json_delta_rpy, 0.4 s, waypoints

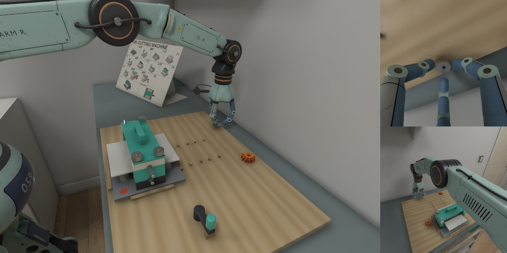R 695 61 888, 0 0 -100, 85 53 0, 32, tips 0 -24 147, 21 11 146, -21 12 146. Base. Camera 308 -504 1237, 37 79 -49, 91 -41 3

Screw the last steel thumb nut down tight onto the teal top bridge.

{"arm": {"position": {"x": 0.0, "y": 0.0, "z": -12.0}, "rotation": {"roll": 0.0, "pitch": 0.0, "yaw": -0.4}, "thumb": {"thumb_x": 0.0, "thumb_y": -0.5, "thumb_z": 0.1}, "index": {"index_x": 0.3, "index_y": -0.2, "index_z": 0.0}, "middle": {"middle_x": -0.6, "middle_y": 0.0, "middle_z": -0.1}}, "base": {"forward": -0.2, "left": -0.4, "turn_left": 0.0}}
